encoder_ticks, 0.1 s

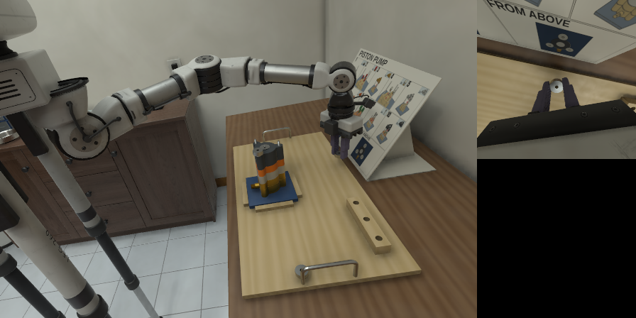R joints -20 95 101 66 81 82 -48, 869 -136 60, 0 0 -100, 7 -100 0, 23. Torso joints 601. Base. Camera 377 -665 504, 27 81 -52, 90 -41 -17
1822,3131,3198,2795,2968,2983,1497,23,601,0,0,2048

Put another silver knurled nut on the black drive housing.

1782,3189,3177,2885,2932,3008,1260,15,601,0,0,2048
